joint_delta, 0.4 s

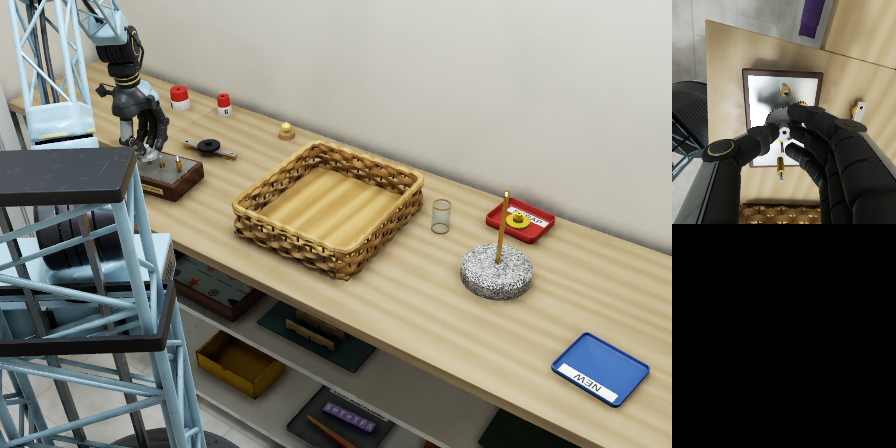R joints -14 29 -12 114 6 34 26, 667 31 910, 7 -4 -100, 88 -47 8, 11, tips 0 -17 175, 30 13 177, 0 17 178, -30 13 176. Torso joints 468. Base. Camera -990 -424 1887, 80 -1 -60, -3 -100 -2

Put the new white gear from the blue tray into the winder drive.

R502509502503502488498489t500505498i500500500m500493497r500501500 B500500500
